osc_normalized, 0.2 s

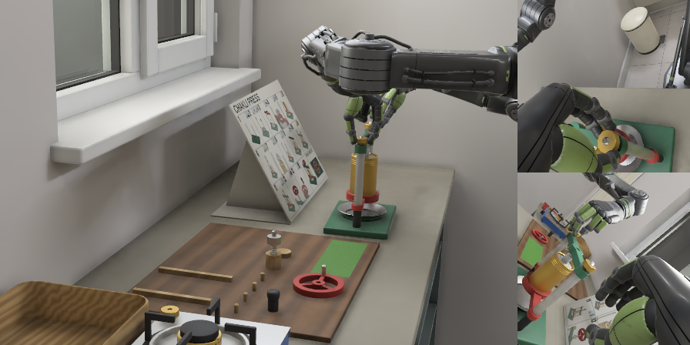R 553 -133 208, 11 59 -80, -15 80 58, 30, tips 15 25 124, 21 69 125, 4 70 125, -12 70 122, -28 72 109. L 455 129 218, 2 -1 -100, 47 88 0, 19, tips 15 -27 124, 24 -62 126, 6 -61 125, -10 -42 56, -22 -42 51. Base. Camera -393 1657 588, 57 -78 -25, -80 -59 2

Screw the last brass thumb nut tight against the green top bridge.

[0.000, 0.000, 0.000, 0.000, 0.000, 0.000, 0.37, 0.000, 0.000, 0.000, 0.000, 0.000, 0.000, 0.000, 0.000, 0.000, 0.000, 0.000, 0.000, 0.000, 0.000, 0.000, 0.000, 0.000, 0.000, 0.000, 0.000, 0.000, 0.91, -0.004, 0.046, 0.010, 0.006, -0.027, 0.004, -0.003, -0.019, 0.004, 0.000, 0.000, 0.000, 0.000, 0.000, 0.000, 0.000, 0.000, 0.000]
